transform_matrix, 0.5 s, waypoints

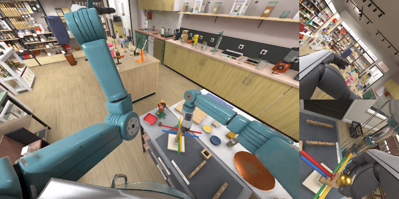R 464 -162 292, 32 1 -95, -94 12 -31, 25, tips 15 25 124, 25 66 125, 7 66 125. L 568 268 835, 99 -15 5, -15 -99 0, 96, tips 15 12 123, 21 -106 124, 4 -106 125. Base. Camera 92 11 852, 72 9 -69, 13 -99 0
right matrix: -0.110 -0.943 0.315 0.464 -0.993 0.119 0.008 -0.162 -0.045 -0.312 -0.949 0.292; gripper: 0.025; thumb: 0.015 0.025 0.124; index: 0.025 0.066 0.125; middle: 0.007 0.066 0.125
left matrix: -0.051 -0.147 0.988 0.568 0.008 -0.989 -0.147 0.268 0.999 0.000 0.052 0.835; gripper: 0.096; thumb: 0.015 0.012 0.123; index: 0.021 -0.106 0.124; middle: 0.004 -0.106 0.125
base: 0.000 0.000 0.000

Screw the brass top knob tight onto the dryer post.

right matrix: -0.933 -0.325 0.154 0.465 -0.357 0.893 -0.275 -0.159 -0.048 -0.311 -0.949 0.289; gripper: 0.010; thumb: 0.018 0.056 0.113; index: 0.021 0.049 0.120; middle: 0.006 0.052 0.119
left matrix: -0.051 -0.147 0.988 0.569 0.007 -0.989 -0.147 0.267 0.999 0.000 0.051 0.835
